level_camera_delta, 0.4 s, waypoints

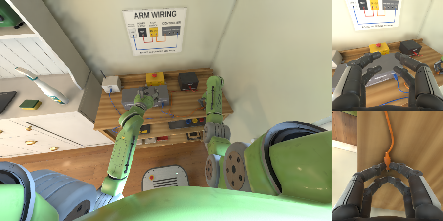R 308 708 489, 9 99 4, -42 0 91, 4, tips 18 -9 145, 18 11 146, -18 4 145, -18 -5 145. L -88 477 430, 19 33 92, 98 0 -21, 28, tips 18 22 146, 18 -22 147, -18 -22 147, -18 22 147. Base. Camera 724, 0 85 53, 100 0 0

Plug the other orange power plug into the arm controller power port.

R496442500500499501496t500534477i500453463m500456460r500543462 L500500500500500500501t500500500i500500500m500500500r500500499 B500500500
